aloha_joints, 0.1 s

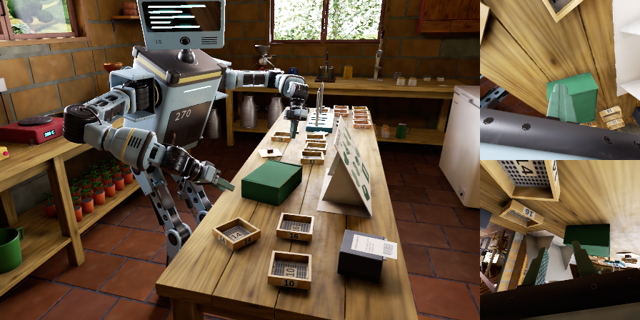R joints 108 72 -103 102 -48 31 91, 533 -295 903, 40 69 -60, -91 22 -35, 40. L joints 106 65 -85 109 98 -71 -71, 482 275 923, 7 -36 -93, 92 -34 20, 0. Torso joints 422. Base. Camera 1175 -1102 1406, -55 75 -37, 81 58 -2
[1.843, 1.131, -1.482, 1.899, 1.710, -1.239, -1.236, 0.00, 1.883, 1.265, -1.802, 1.776, -0.829, 0.545, 1.586, 0.36, 0.422, 0.000, 0.000, 0.000]

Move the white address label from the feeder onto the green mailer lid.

[1.842, 1.131, -1.482, 1.898, 1.710, -1.239, -1.236, 0.00, 1.867, 1.273, -1.794, 1.689, -0.688, 0.573, 1.760, 0.36, 0.422, 0.000, 0.000, 0.000]
